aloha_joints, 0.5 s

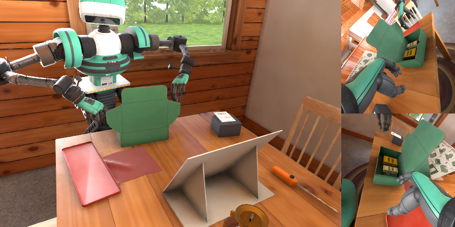R joints -2 77 -1 129 91 -52 -12, 381 -208 112, -12 16 -98, 68 73 3, 83, tips 15 -2 125, 24 96 125, 7 96 125, -10 40 66, -21 39 60. L joints 59 86 -61 124 108 -40 -48, 438 211 144, 22 -11 -97, -33 93 -18, 31, tips 15 -24 125, 23 -70 125, 7 -70 125, -10 -40 66, -21 -39 60. Torso joints 222. Base. Camera 1284 -562 607, -68 59 -44, 64 77 4
[1.028, 1.493, -1.064, 2.157, 1.879, -0.690, -0.846, 0.32, 0.015, -0.024, 0.125, 0.023, -0.070, 0.125, 0.007, -0.070, 0.125, -0.010, -0.040, 0.066, -0.021, -0.039, 0.060, -0.034, 1.350, -0.022, 2.256, 1.592, -0.910, -0.204, 0.86, 0.015, -0.002, 0.125, 0.024, 0.096, 0.125, 0.007, 0.096, 0.125, -0.010, 0.040, 0.066, -0.021, 0.039, 0.060, 0.222, 0.000, 0.000, 0.000]

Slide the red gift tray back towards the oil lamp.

[1.027, 1.491, -1.065, 2.155, 1.878, -0.691, -0.847, 0.33, 0.015, -0.024, 0.125, 0.023, -0.070, 0.125, 0.006, -0.070, 0.125, -0.010, -0.040, 0.066, -0.021, -0.039, 0.060, -0.523, 1.083, 0.410, 2.320, 1.135, -0.898, 0.157, 0.86, 0.015, -0.002, 0.125, 0.024, 0.096, 0.125, 0.006, 0.096, 0.125, -0.010, 0.040, 0.066, -0.021, 0.039, 0.060, 0.222, 0.000, 0.000, 0.000]
